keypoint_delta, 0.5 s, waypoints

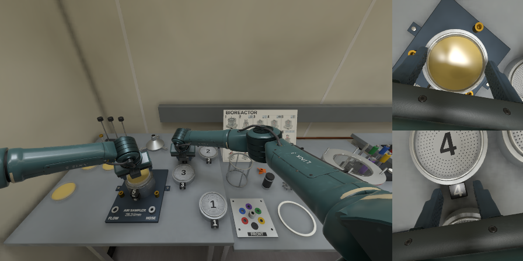R -59 536 539, 0 92 38, 100 1 -1, 45. L -232 464 387, -17 91 38, 90 -1 43, 86. Base. Camera 571, 0 56 83, 100 0 0

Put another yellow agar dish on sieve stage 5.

R500516499 L500504501496500497504500501 B500500500
